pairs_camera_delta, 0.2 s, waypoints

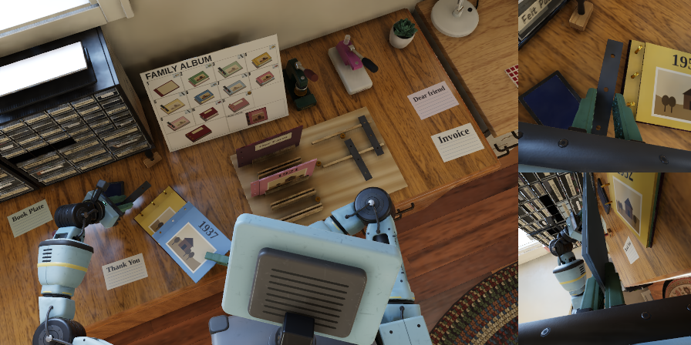R -138 240 1308, -94 -18 29, 17 46 87, 4. L -411 92 1417, 40 -12 91, 72 65 -23, 23. Base. Camera 1435, 0 -32 -95

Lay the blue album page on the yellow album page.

R: position x=+0 y=+0 z=-1 rotation rx=+0.1 ry=-0.1 rz=+0.0 grip=-4 | L: position x=+52 y=+4 z=+6 grip=-6 | base forward=+0 left=+0 turn_left=+0.0
